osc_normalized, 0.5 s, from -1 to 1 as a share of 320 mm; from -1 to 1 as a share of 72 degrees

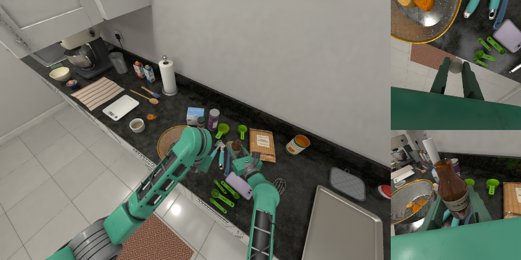R 632 77 177, 61 75 -26, 78 -63 2, 46. L 430 161 180, 1 -1 -100, 18 -98 1, 27. Base. Head 35 55. Camera 258 42 784, 46 33 -82, 58 -81 0

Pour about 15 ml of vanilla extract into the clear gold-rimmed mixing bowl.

[-0.133, 0.339, -0.010, -0.037, -0.049, 0.094, 0.30, -0.074, 0.252, 0.007, -0.001, 0.000, 0.060, 1.00, 0.000, 0.000, 0.000, 0.000, 0.000]
